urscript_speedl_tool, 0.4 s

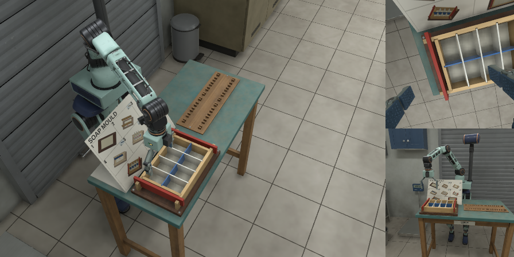R -135 1174 858, -2 100 2, 47 -1 88, 138. Base. Camera 1395, -1 76 65, 100 1 0

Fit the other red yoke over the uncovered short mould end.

halt
